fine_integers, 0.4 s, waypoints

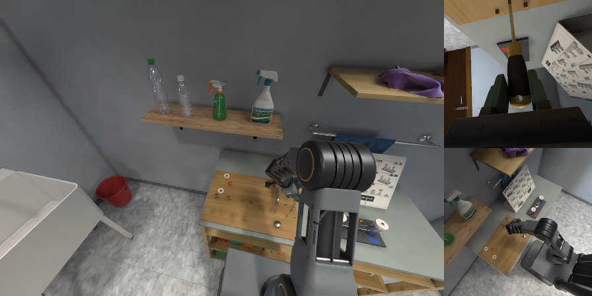R 453 -81 185, 0 -68 -73, 100 0 0, 32. Base. Camera 20 184 808, 72 16 -67, 21 -98 0
45304,-8096,18504,17835,17894,-7018,3179,0,0,0

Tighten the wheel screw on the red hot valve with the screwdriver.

45322,-9116,18304,19805,19899,-4352,2899,-10,-1,-8
